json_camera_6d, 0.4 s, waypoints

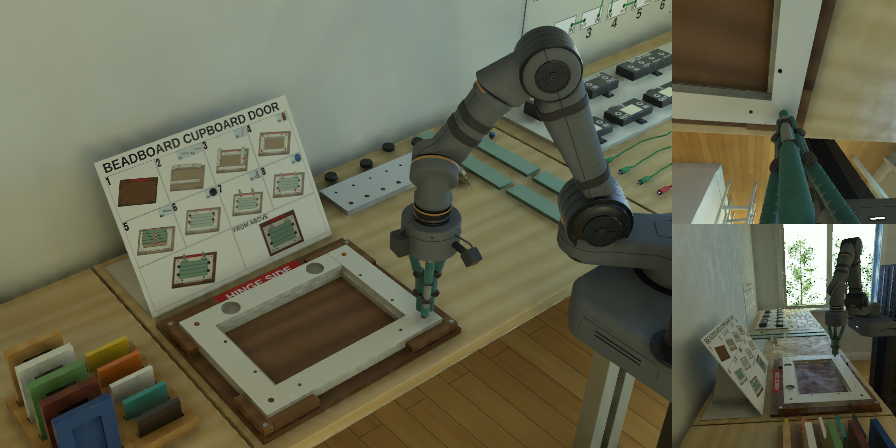R 159 147 1642, 0 81 58, 4 -58 81, 2. Base. Camera 1906, 0 -82 -58
{"arm": {"position": [0.159, 0.147, 1.642], "rotation": [-0.999, -0.020, 0.029, 0.035, -0.581, 0.813], "gripper": 0.002}, "base": [0.000, 0.000, 0.000]}

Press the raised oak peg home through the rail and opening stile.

{"arm": {"position": [0.159, 0.161, 1.652], "rotation": [-0.999, -0.020, 0.033, 0.038, -0.581, 0.813], "gripper": 0.001}, "base": [0.000, 0.000, 0.000]}
